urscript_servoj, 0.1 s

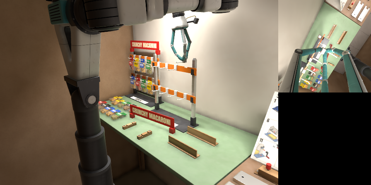R joints 94 26 -85 86 -92 103 62, 535 -61 393, 1 -14 -99, -100 5 -2, 8, tips 0 -17 200, 6 4 200, -6 4 200. Torso joints 529. Base. Camera -286 -738 572, 58 75 -32, 78 -63 -6
servoj([1.6396, 0.4538, -1.4911, 1.4948, -1.6021, 1.7959, 1.0854])
rq_move(243)
set_thumb([0.000, -0.017, 0.200])
set_index([0.006, 0.004, 0.200])
set_middle([-0.006, 0.004, 0.200])
set_torso([0.529])
set_base([0.000, 0.000, 0.0000])

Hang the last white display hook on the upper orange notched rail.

servoj([1.6395, 0.4151, -1.5107, 1.4182, -1.6166, 1.7691, 1.0467])
rq_move(255)
set_thumb([0.000, -0.010, 0.198])
set_index([0.004, 0.001, 0.199])
set_middle([-0.004, 0.001, 0.199])
set_torso([0.527])
set_base([0.000, 0.000, 0.0001])
